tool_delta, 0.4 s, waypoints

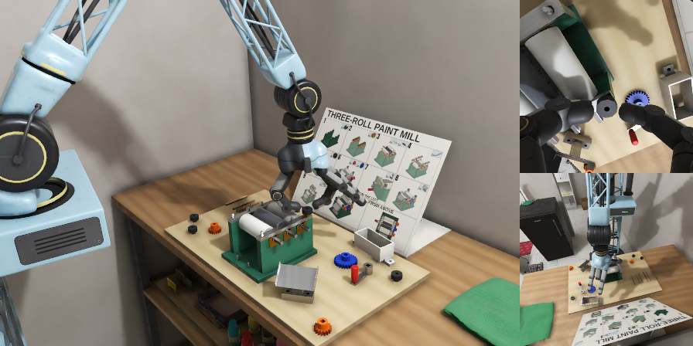R 79 580 1086, 5 100 0, 99 -5 12, 26, tips 0 -26 158, 30 125 156, 0 24 160, -30 125 156. Base. Camera 720, -2 41 91, 100 6 0

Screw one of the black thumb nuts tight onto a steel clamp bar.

R498501499500505405499t500500500i500500500m500500500r500500500 B500500500
